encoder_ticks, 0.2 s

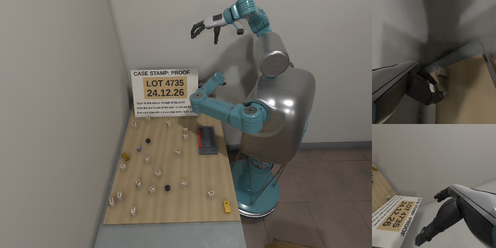R joints 149 3 -70 81 -99 93 -139, 444 66 523, 44 -12 -89, 76 58 30, 96, tips 15 -12 123, 21 106 124, 4 106 125. L joints 88 -4 -91 84 37 -89 66, 532 -82 39, 8 25 -97, -95 31 0, 11, tips 15 -27 125, 15 -63 126, 7 -44 74. Torso joints 218. Base. Camera -33 900 925, 41 -57 -72, -82 -57 -1
3744,2086,1252,2965,920,3111,465,96,15,-12,123,21,106,124,4,106,125,3051,2007,1018,3009,2465,1037,2798,11,15,-27,125,15,-63,126,7,-44,74,218,0,0,2048

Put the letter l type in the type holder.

3744,2086,1252,2965,920,3111,465,96,15,-12,123,21,106,124,4,106,125,3051,2007,1018,3009,2465,1037,2798,0,16,-34,123,16,-57,124,7,-44,72,218,0,0,2048
